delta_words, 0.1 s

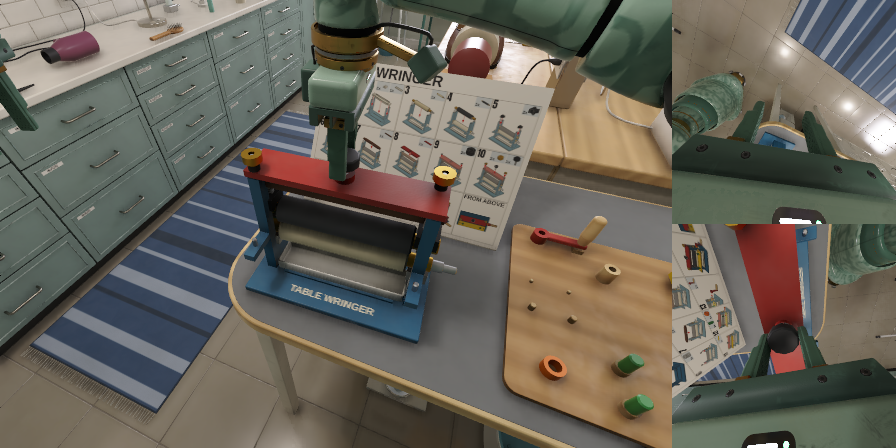R 9 240 353, -1 100 0, -27 0 -96, 38. L -413 212 368, -1 100 0, 7 0 100, 54. Base. Head 7 45. Camera 497, 0 71 70, 100 0 0

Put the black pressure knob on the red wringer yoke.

R right 6 down 1 away 1 cw 26 close 10 L right 2 up 1 tipaway 0 B500500500 E500500
